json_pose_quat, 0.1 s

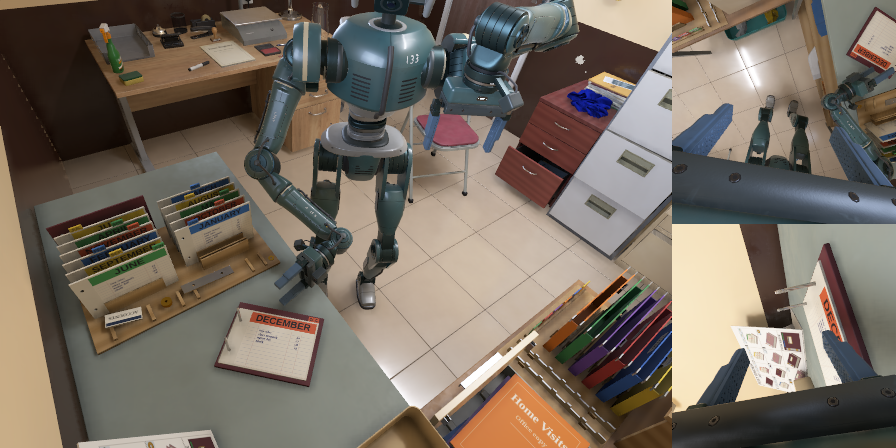R 573 -254 87, 70 -70 -14, -12 8 -99, 83. L 492 87 489, 0 0 -100, 0 -100 0, 110. Base. Camera 1090 -203 889, -68 8 -73, 4 100 8
{"right": {"position": [0.573, -0.254, 0.087], "rotation": [0.243, -0.299, 0.695, -0.607], "gripper": 0.083}, "left": {"position": [0.492, 0.087, 0.489], "rotation": [0.000, 1.000, 0.000, 0.000], "gripper": 0.110}, "base": [0.000, 0.000, 0.000]}

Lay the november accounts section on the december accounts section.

{"right": {"position": [0.583, -0.294, 0.113], "rotation": [0.137, -0.371, 0.700, -0.595], "gripper": 0.043}, "left": {"position": [0.492, 0.086, 0.489]}}
